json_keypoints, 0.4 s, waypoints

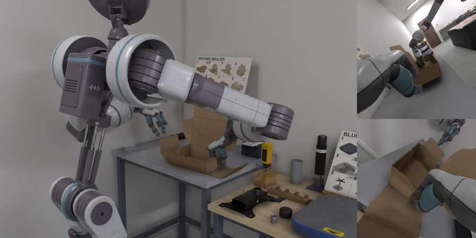R 671 13 23, 19 0 -98, -7 100 -1, 0, tips 18 43 153, 27 59 152, 6 62 152. L 625 405 138, 6 -48 -87, -10 87 -49, 16, tips 21 -32 153, 23 -82 154, 9 -54 92. Base. Camera -732 -1121 637, 69 70 -21, 71 -70 0
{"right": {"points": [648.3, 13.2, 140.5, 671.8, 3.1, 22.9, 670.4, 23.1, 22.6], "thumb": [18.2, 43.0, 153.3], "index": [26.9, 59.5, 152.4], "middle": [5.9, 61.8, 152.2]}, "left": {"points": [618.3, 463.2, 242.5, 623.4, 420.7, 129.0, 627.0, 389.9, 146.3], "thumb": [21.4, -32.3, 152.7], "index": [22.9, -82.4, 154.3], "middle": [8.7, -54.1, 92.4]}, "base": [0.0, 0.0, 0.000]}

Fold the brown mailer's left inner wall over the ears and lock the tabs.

{"right": {"points": [647.9, 11.0, 116.1, 669.7, 1.7, -1.9, 668.2, 21.7, -2.1], "thumb": [24.7, 72.0, 142.8], "index": [28.4, 47.9, 147.3], "middle": [6.2, 57.8, 150.4]}, "left": {"points": [621.6, 465.3, 219.2, 626.3, 419.4, 107.0, 629.9, 389.3, 125.0], "thumb": [20.8, -32.7, 153.3], "index": [22.4, -83.1, 154.9], "middle": [8.6, -54.1, 92.6]}}
